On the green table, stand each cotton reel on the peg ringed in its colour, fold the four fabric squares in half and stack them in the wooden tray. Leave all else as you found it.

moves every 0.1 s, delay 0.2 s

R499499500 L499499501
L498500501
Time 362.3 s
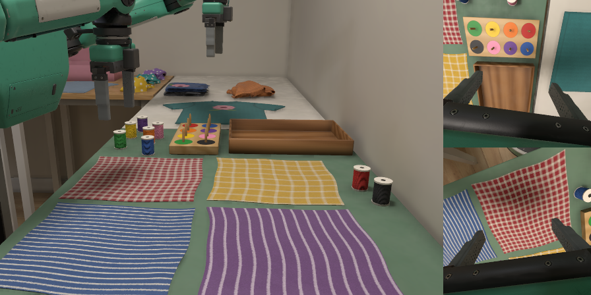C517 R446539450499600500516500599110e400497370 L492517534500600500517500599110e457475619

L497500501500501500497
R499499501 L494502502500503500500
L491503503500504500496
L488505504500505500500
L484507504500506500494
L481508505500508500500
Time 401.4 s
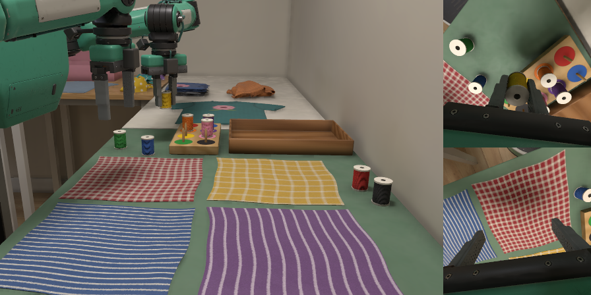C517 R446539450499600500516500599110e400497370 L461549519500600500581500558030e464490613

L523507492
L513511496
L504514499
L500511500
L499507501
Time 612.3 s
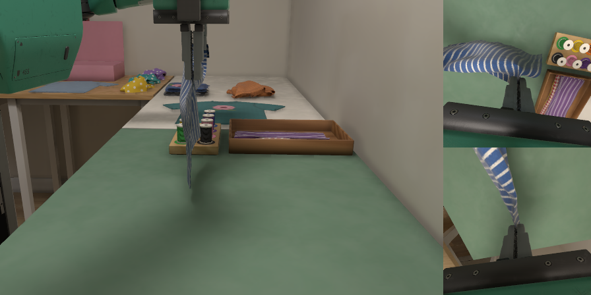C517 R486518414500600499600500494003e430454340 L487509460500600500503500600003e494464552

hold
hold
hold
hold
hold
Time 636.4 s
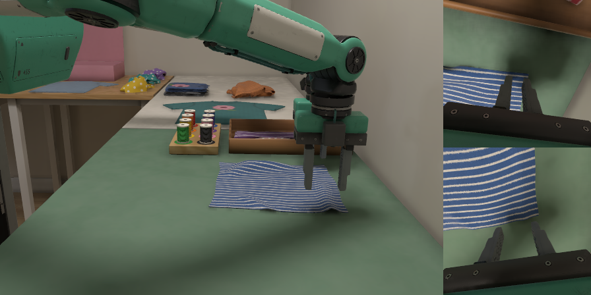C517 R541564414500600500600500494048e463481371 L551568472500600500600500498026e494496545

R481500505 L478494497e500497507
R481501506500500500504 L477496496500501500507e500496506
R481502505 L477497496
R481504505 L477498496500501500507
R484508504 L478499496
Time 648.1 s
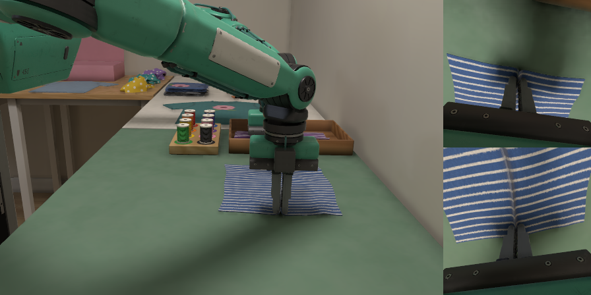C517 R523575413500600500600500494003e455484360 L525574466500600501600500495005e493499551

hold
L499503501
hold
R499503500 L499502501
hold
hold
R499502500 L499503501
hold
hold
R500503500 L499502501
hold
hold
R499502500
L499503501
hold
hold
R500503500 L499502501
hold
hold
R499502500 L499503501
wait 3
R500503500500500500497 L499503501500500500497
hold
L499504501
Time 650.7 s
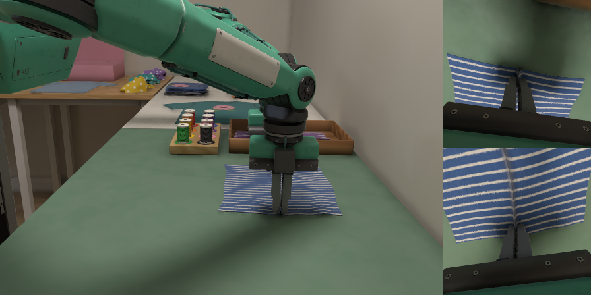C517 R523575413500600500600500494003e455484360 L525574466500600501600500495005e493500551

hold
L499503501
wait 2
R499501500 L499502501
R499499500500499499500 L499500501499500500500
R500494500 L499495501
R499489500 L498490501
R498483500 L499483501
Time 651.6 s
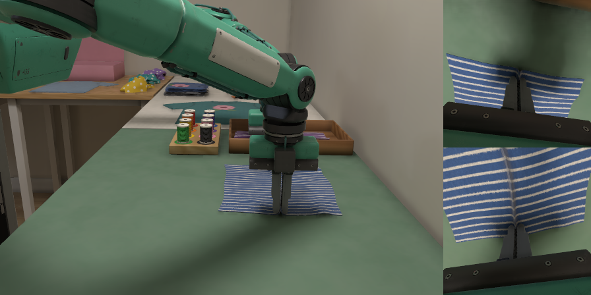C517 R523575413500600500600500495003e455484360 L525574466500600500600500495003e493500552

R498479500 L499479500
R499476501 L499476500
R499473501 L499473501
R499469501 L499470501
R499467501 L499468500e502483500
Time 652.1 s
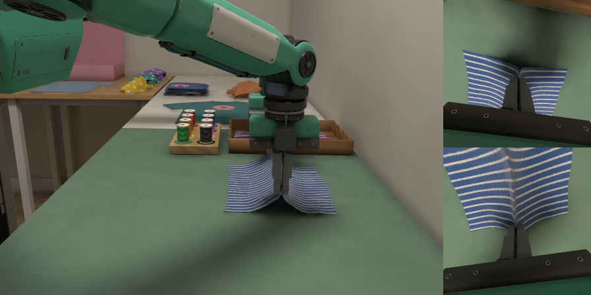C517 R523564413500600500600500495003e454479358 L525564466500600500600500495003e494496553

R499467501 L499466500e502482499
R499467500 L499466501e502483498
R498466501 L499467501500501500500
R498467503500501501500 L500467502500502500500
R496469507500504502500 L502468506501503501500
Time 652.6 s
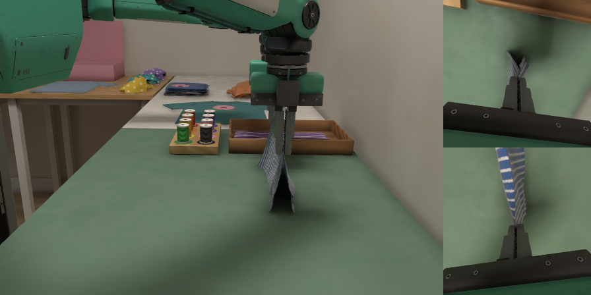C517 R523547413500600500600500495003e452471356 L525546466500600500600500495003e495486555

R494471512500506502500e503485507 L505472511501506502500
R492478518500508503500e505486510 L508479516501509503500
R490484522501511503500 L511484519502511503500
R489490525501513504500 L512491520503512503500
R489495525501513504500 L512495520503513504500
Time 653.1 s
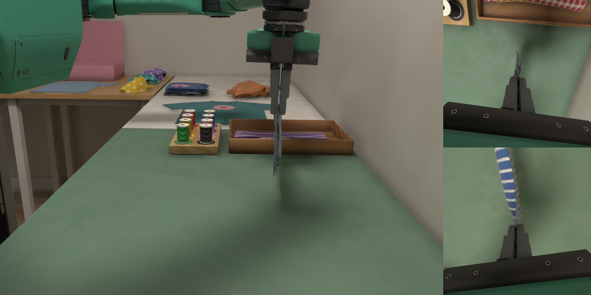C517 R520532419497600501599503484003e452463358 L529531471497600502599503483003e495479557

R490497527502513504500 L512496520503513504500
R490497528502512504500 L511497520503513503500
R490498528502512504500 L511497520504512502500
R490498529502512503500 L511498521504512502500e500494499
R491498530503512503500 L510498520503512502500
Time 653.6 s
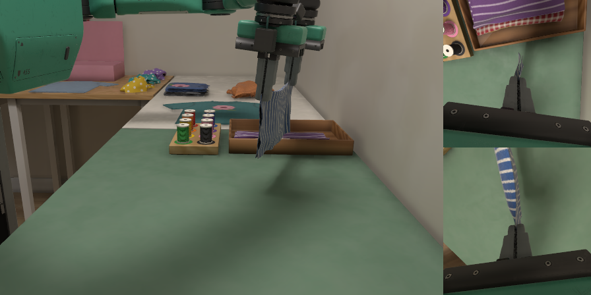C517 R515529434490599505591511461003e456461364 L536529482491599509591512460003e494477558

R492498531503511503500 L509498520503512502500
R492498532503511503500 L510498521504511502500
R493498532503511503500 L510498521504511502500
R494499532503511503500e510499519 L508498521504511502500
R494499532503510503500e510501519 L508499520504511502500
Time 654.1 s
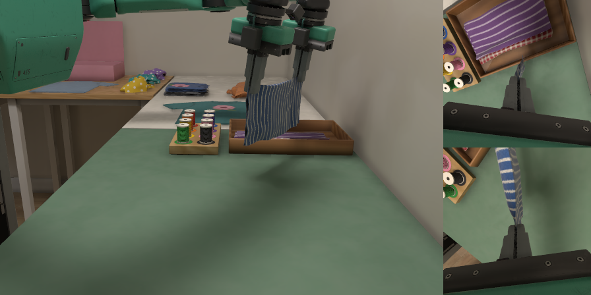C517 R511529451486598513579519442003e461462371 L543528494490598518579519442003e494475560

R494499533503510503500e510502520 L508499521504510502500
R495500533503510502500e510505520 L508499521504510501500
R496499534503510502500e509504520 L507499521504510501500
R495499534503510502500e508504519 L507499521505510501500
R495499534504510502500 L507499520505511501500
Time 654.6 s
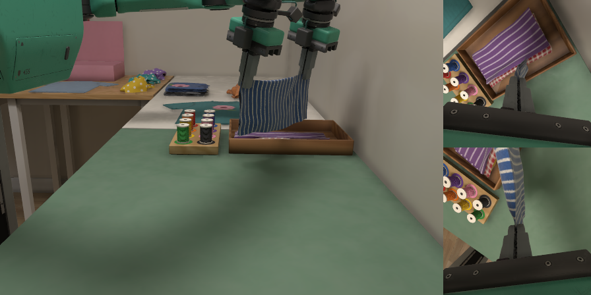C517 R509529470484596521565526429003e465462381 L548528505491596527565526429003e493473563

R496499534504510502500 L507499519504511501500
R497499534503510502500 L506499520504510500500
R497499535504510502500 L506498520504510500500
R496499535504510501500 L506498519504510500500
R497499534504510501500 L506499518505511500500
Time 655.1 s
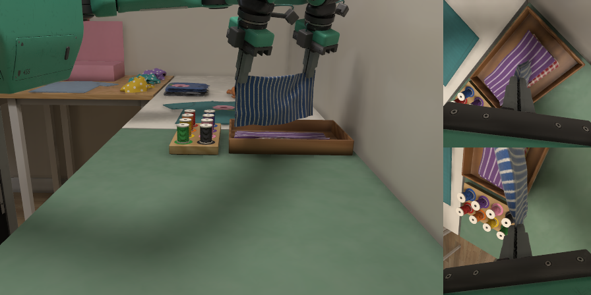C517 R508529489484594530549533419003e470463392 L553528516496593536549533419003e493472566

R498499534504510501500 L505500518505511500500
R498499535504511501500 L506499516504511500500e498497505
R498500535504511501500 L506499515504512501500e498496504
R499500534504512501500 L505500514504512501500e499497503
R500501534504513501500 L506500512504512500500
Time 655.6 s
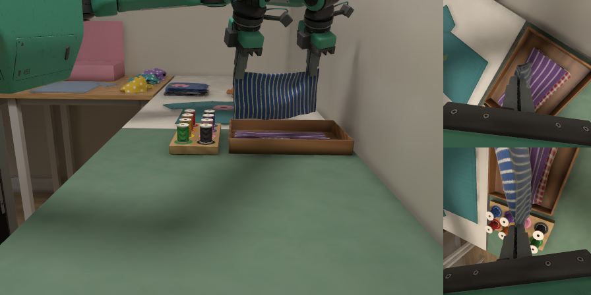C517 R507529509489592539531540414003e473464403 L557528526504590543531540414003e491470571

R500501533504513501500 L506500511504513499500
R500501533504513500500 L505501511504513500500
R502501533504512500500 L504502510503513500500
R502504530504511500500e500499526 L504504509503512500500
R502508525503510500500e499500522 L503507507504510500500
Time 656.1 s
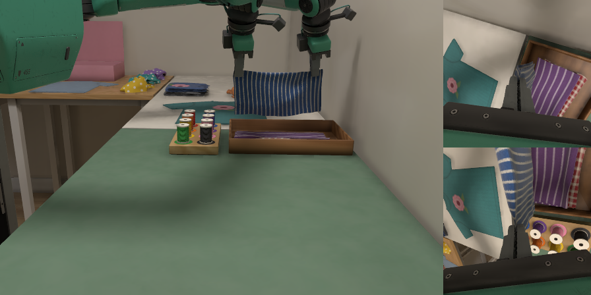C517 R508530529498588547509547412003e474464416 L561529534515587548509547412003e490469575

R501512516503507500500e501509515 L501512504503507499500
R500515507503504500500 L500515502503503499500
R500514501 L499514500502501500500
R499511499502500499500 L499511498
R498506499 L499506499501500500500
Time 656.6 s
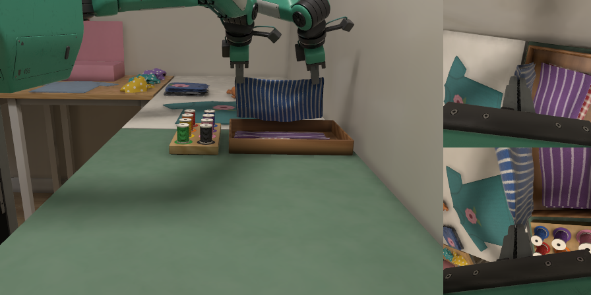C517 R510537539504586551497551414003e474466426 L562536537522584550498552414003e489471578

R498504499 L498503500
hold
hold
hold
hold
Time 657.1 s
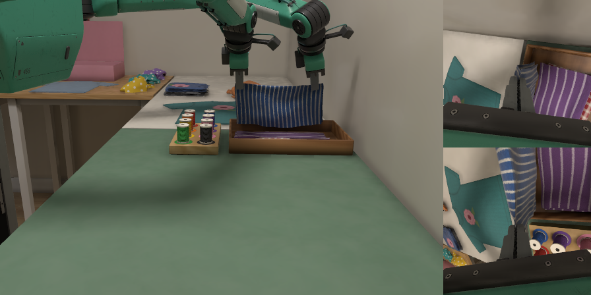C517 R509540539505585553498553415003e475468425 L562539537522583551498553415003e489473577

hold
L499499498
R499498498
L499498498
hold
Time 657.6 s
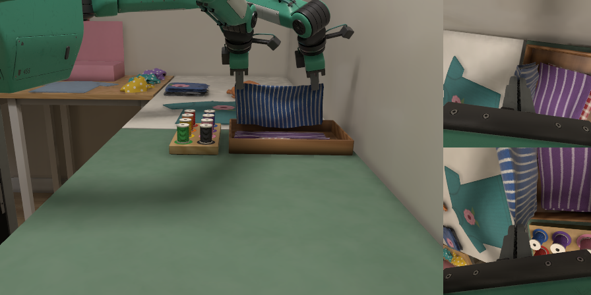C517 R509540539505585552498553415003e475468425 L562539536522583551498552415003e489473577

hold
hold
hold
hold
hold
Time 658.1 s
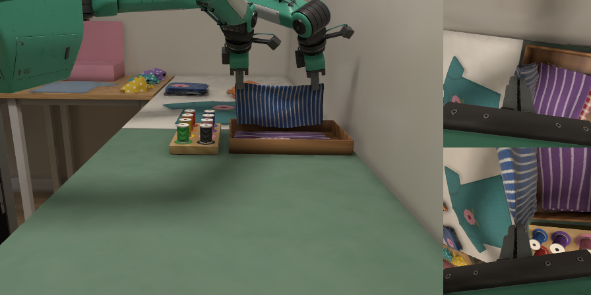C517 R510540538505585553498553415003e475468425 L562539536522583551498552415003e490473577

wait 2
R499500499 L499500499
R499501498 L499501498
R498503496 L498503496501500500500
R498505494501500500500 L498504495
R499507493 L499506493501500500500
R499509492502500500500 L499508491501500500500
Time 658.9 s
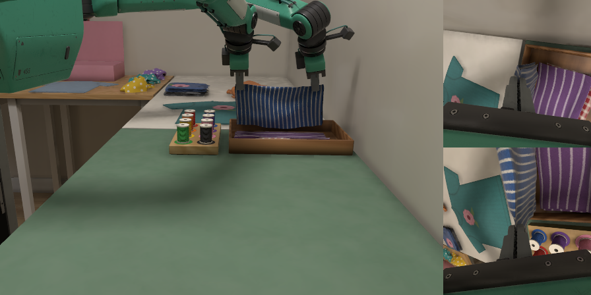C517 R509541538505585552498553415003e475469425 L562540536522583551498553415003e490473576

R499509489 L499509489502501500500
R499509487502501500500 L499510487502501499500
R498509486 L498509486502500499500
R499510485501500500500 L498509487
R499509486 L499509486501500500500
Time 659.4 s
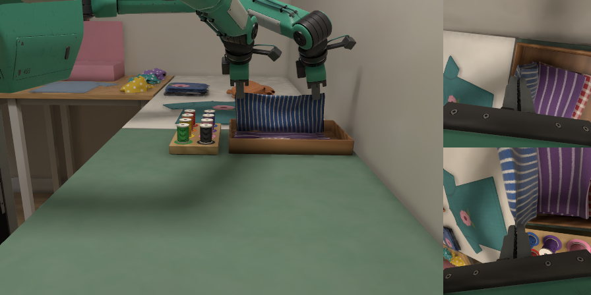C517 R509546533505583555498555417003e475472419 L562545531522582553497555417003e492476571

R498509486501500500500 L499510486
R498510486 L499509486501500500500
R499510486501500500500 L498509486
R499510487501500500500 L498510487501500500500
R499511487501500500500 L499511487
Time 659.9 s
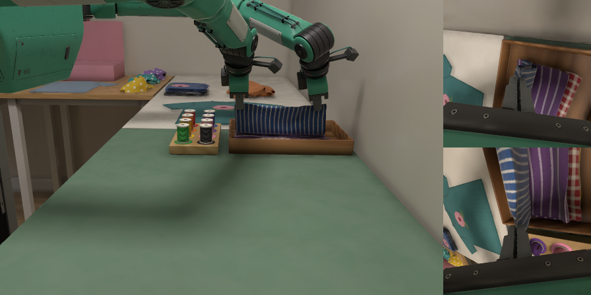C517 R509552525505582556498557418003e475475412 L562551523522581555498557418003e494480563

R499511487502500500500 L499510487501500500500
R498511487 L499510487502500500500e501506482
R499511487501500500500 L498511487
R499510488501500500500 L498510488501501499500
R499510489501500500500 L499509489501501499500
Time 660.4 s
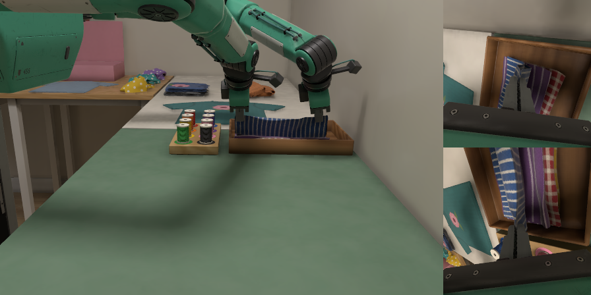C517 R509559518505581558498558419003e474480405 L562558516522580557498558419003e495484555

R499509490501500500500 L499508491502500500500
R498507492502500500500 L499507492
R498505494 L499505494501500500500
R499503497 L499503496
R499501498 L499501499501500500500
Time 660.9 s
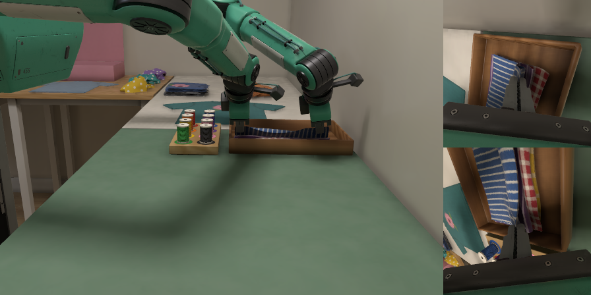C517 R509564513504580560498560420003e473485400 L562563511522578559498560420003e495488548

R499500499501500500500 L499500500
hold
hold
hold
L498499500
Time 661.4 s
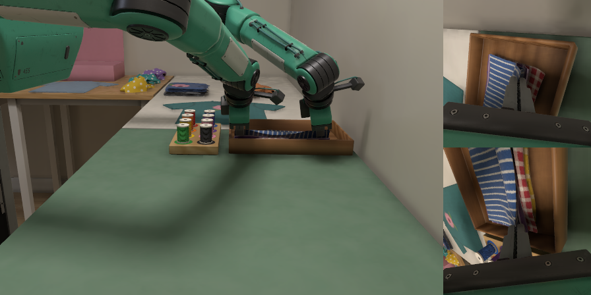C517 R509566512504579561498561421003e473486399 L562565510522577559498561421003e495489546

hold
hold
R499499501
hold
R498499500
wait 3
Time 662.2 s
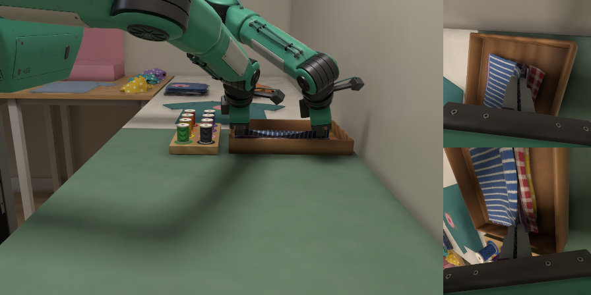C517 R509565512504579561498561421003e473486399 L562565510522577559497561421003e495489546

R499499500500500499516 L499499500500500500516
hold
hold
hold
R499499499 L499498499
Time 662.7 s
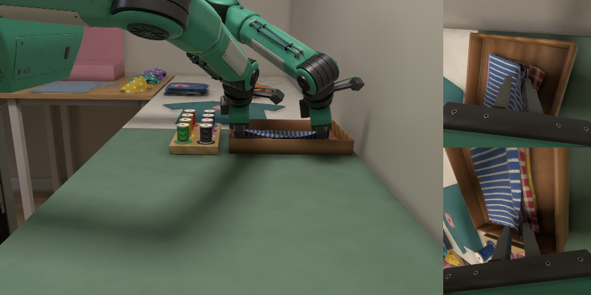C517 R509565512505579561498561421019e473486399 L562565510522577559497561421019e495489546

R499498497 L499497497
R499497496 L499496496
R499496495 L498496495
R499496494 L498496494
R499495493 L499495493
R498493493 L499493493
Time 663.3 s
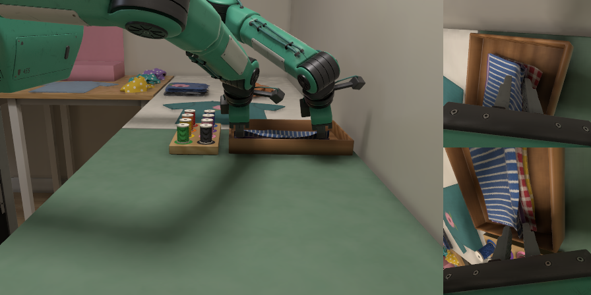C517 R509565510505579561498561421019e473485397 L561564508522577559497561421019e495489545

R498491493 L499491493
R499489493 L499488494
R499486493 L499485493
R498483493 L499483493
R498481493 L498481493
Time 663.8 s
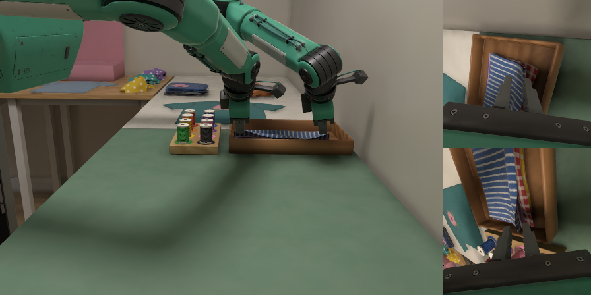C517 R509560506505579561498561421019e472483393 L561559504522577559497561421019e495487543

R497478488497499500509 L497478491498498500509
R494476481493496500500 L494475489493495500500e501488499
R492475476490493500515 L491475488490492501514e500487502
R490476473489491500500 L490476488489490502500
R489480470489490499509 L489480488489489501510
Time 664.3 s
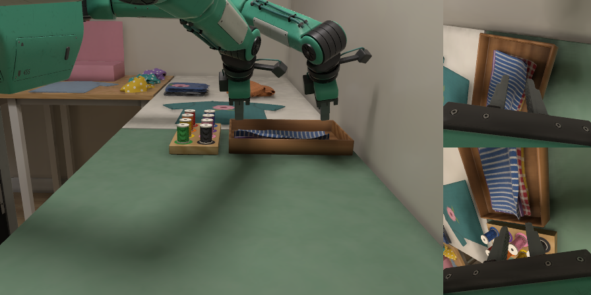C517 R507549499503583556502556417036e470474388 L560548499519581555501556417035e496482542

R488486466490488499500 L486486489490487501500
R487489464492487499509 L484489489491486501509
R486492463492486499500 L483492489492485500500
R487494464492485499509 L481494489493485500509
R488494464493485499500e490492484 L480494490493485500500
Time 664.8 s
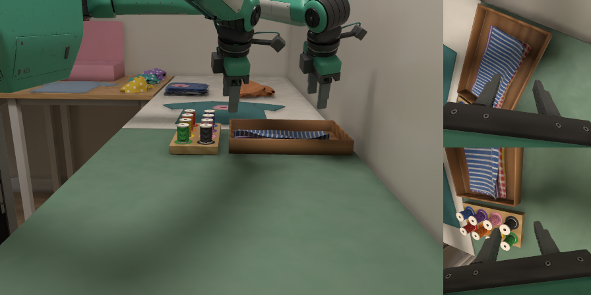C517 R501540481494592539522540411054e465464380 L553539493505591541522539411054e495478545

R488495464493485498509e494495492 L480495491492485499508e500502508
R489494464493486497500e489493483 L479495490493485499500
R489495465494486497507e488493482 L477494490493485499508
R489496464494485497500 L476496489493485499500
R489496465494485497506 L475497490494485498506
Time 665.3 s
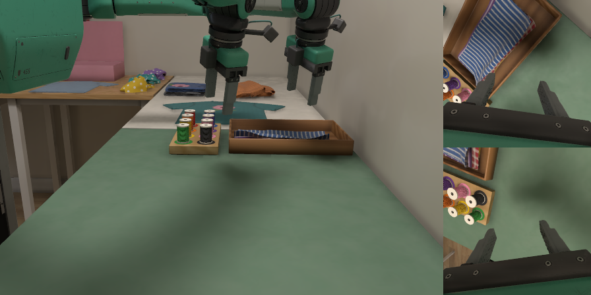C517 R494537461489596524548527416079e459459369 L542537487497596528548527416079e495479551

R489497466495486497500 L474497490494485498500
R489498467496486497506 L472497489494485498505
R489499467496486497500 L471498489495485498500
R490499467496486497504 L470500489496485499505
R490499469496485497500e483497482 L470500489496485499500
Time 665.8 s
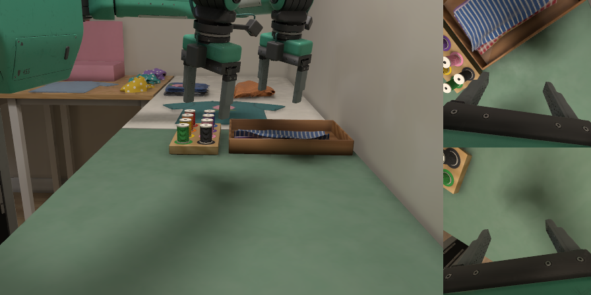C517 R488536439490599511573515433091e448457356 L526535481494599514573514433090e494483559

R491499470497485497505e483497483 L469499488496486498505e500503505
R491499470497486496500 L468499487496486497500e499503504
R491500470497486496505 L468499487496485497505e499505503
R492500471497486496500 L467500486496485497500e500504499
R494499473497487497504 L469499487497486497504
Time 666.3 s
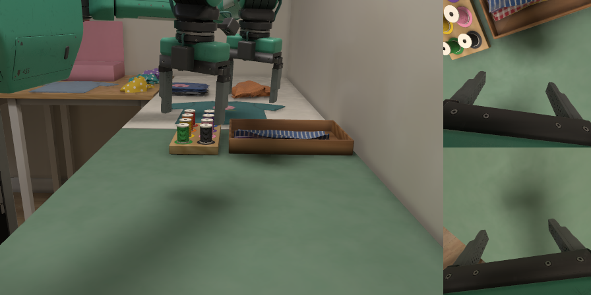C517 R483536424494600504588507453105e439456347 L511535474496600506588507453105e494484562

R494499477498488497500 L472499488497488498500
R496499484499491497500 L478499491498491498500
R497499490499494498500 L486500494499495499500
R498499495 L493499497499497500500
hold
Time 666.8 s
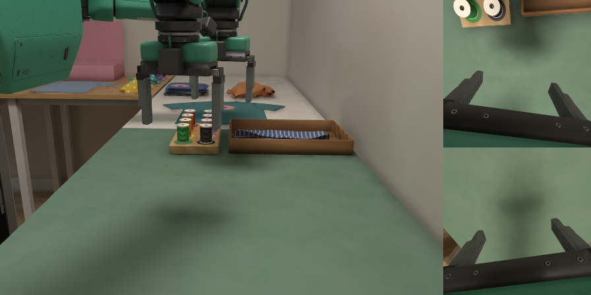C517 R480536411500600500597500474109e428457338 L496535468500600501596500474109e494486561

hold
hold
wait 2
R500499502 L499500503
hold
hold
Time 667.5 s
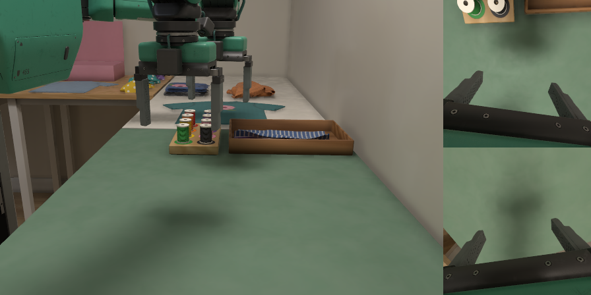C517 R480536410500600500597500475109e427458337 L495535468500600500597500475109e494486561

hold
R499499503 L501499502
R500499506500499500500 L504499504500500499496
R500499510 L508500507
R501499515500499500494 L512500510500499500494
R502499520 L516500514500498500500
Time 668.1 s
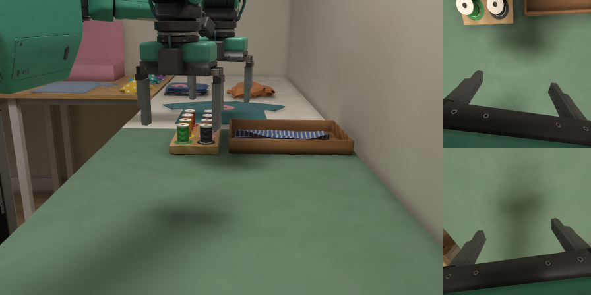C517 R481536412500600500597500476109e428458338 L496536469500600500597500475105e494486562

R502500524500499500495e520495517 L520501517500498500492
R503500529500498500500 L525501519500498500500
R504500534500497500493 L528501521500498500492
R504500538500497500500 L529501523500497500500
R504500541500498499493 L530501523500497500492
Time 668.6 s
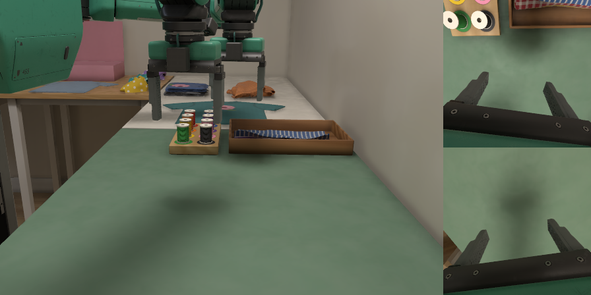C517 R482536423500600500598500478098e438455346 L507536476500600500598500478091e492486568

R504500542500498499500e528497534 L530501523500498499500
R504500541500497500493e526497535 L530501523500498499492e496497509
R505499541500497500500 L530500523500497500500
R505500542501497500493 L530501522500497500492
R506501541501497500500 L530503521500497499500
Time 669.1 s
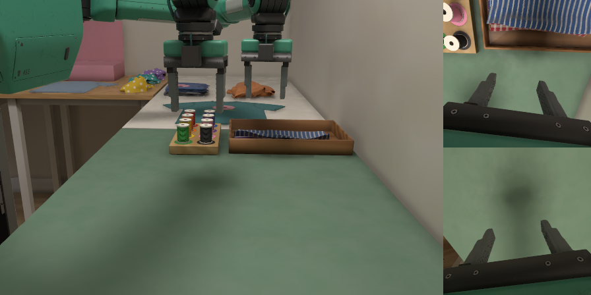C517 R486537447500600499599500483077e456454367 L526537489500600500599500484067e490486576

R508502540500498500492 L531505520500497499492
R510504539500498500500 L530508518500497499500
R513505538500497499492e516506536 L530510516500496500492
R515506537501497499500e514507536 L530512515500496500500
R516507536501498500492e513510537 L529514514500496499492
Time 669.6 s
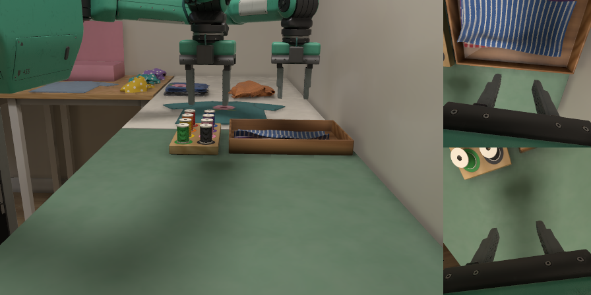C517 R491538468500600499599500488062e465456383 L542540499500600500599500489051e490487577

R516507536500498500500 L526518512500496499500
R517506536500498499492 L523521510500496499492
R517507536501497499500 L515524507
R517507535501497500492 L507524502501499499495e502510489
R516508535500498500500 L502521500e501508492
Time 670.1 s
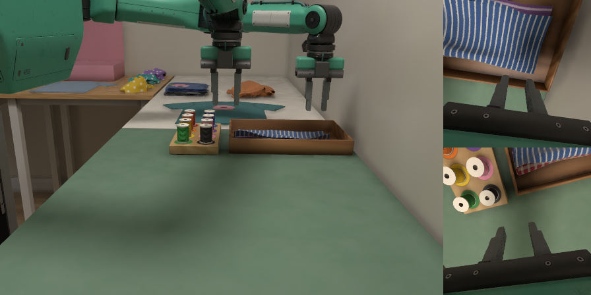C517 R502543490500600499600500493038e473462408 L559552507500600499600500497028e491492571

R515510533500498499494 L500516500e501507494
R513516528 L498510500
R511521521501499499500 L499505499
R506524512
R502523504
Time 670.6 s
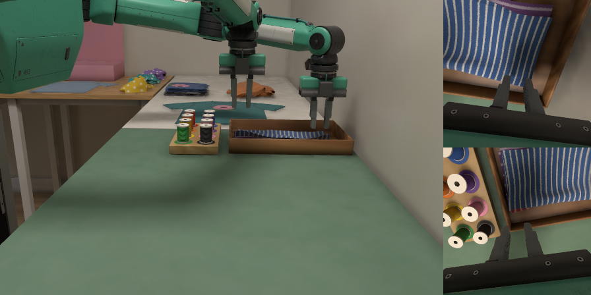C517 R510549507500600499600500497024e475469425 L560561508500600500600500498023e491495570

R500518501
R500514500
R500510500
R499505500
hold
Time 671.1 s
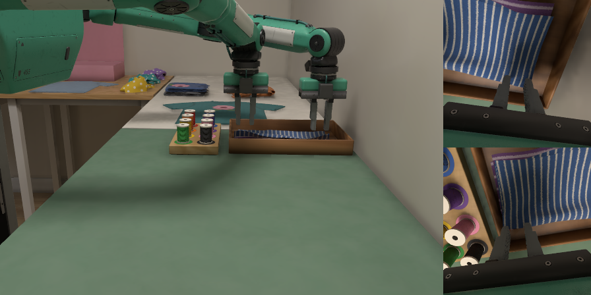C517 R512561511500600500600500497024e475477430 L561562508500600500600500498023e491495570

R499500499 L498499499
hold
hold
hold
hold
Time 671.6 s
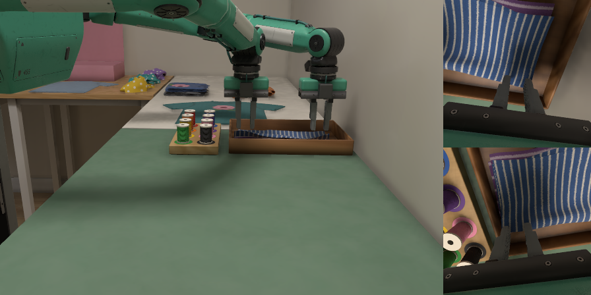C517 R513563511500600500600500497024e475479431 L560562508500600500600500498023e491496570

R498498499 L499498499
R498498498 L499498498
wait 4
R499500499 L499500499
R499501498 L498501499
R499503498 L498502498
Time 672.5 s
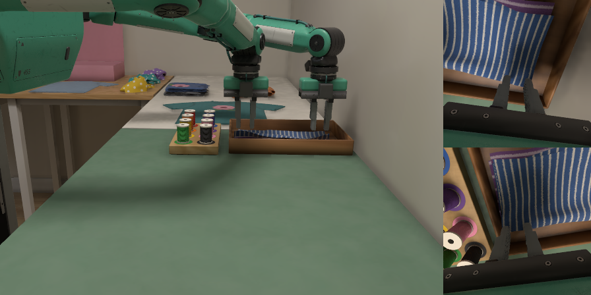C517 R512562511500600500600500497024e475478430 L560562507500600500600500498023e491496569

R499504498 L499503498
R499504497 L499504498
R499504496 L499504498
R499504497 L499504498
R499504497500500500497 L499504498
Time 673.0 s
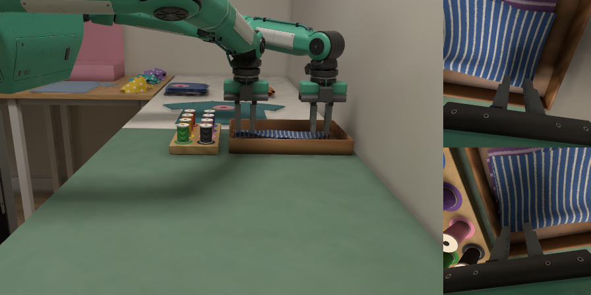C517 R512565510500600500600500497024e475479430 L560564507500600500600500498023e491497569

R499504497500500500496 L499504498
R499504497 L498504498
R499504497 L498504499
R499504497 L499503499
R499504498 L499503498
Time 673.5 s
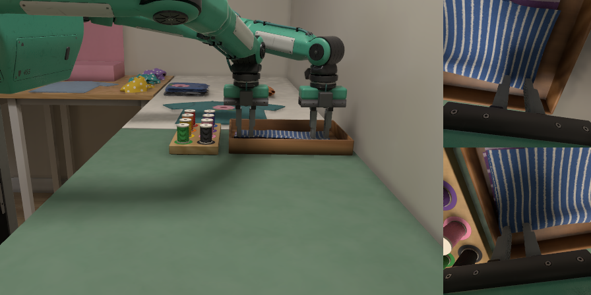C517 R512568509500600500600500497020e475481429 L560567506500600500600500498023e491498568

R499504499 L499504498
R499503499500500500503 L499503499
R499498499 L499497500
hold
hold
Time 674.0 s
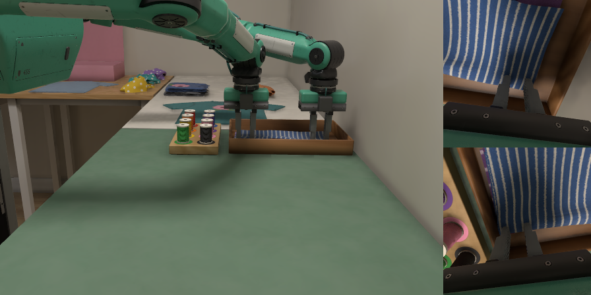C517 R512569508500600500600500497023e475482429 L560569506500600500600500498023e491499567

L498499499
hold
hold
R499497499500500499497 L499498500
R499494499500500500496 L499496500
R499490500500500500500 L499492499
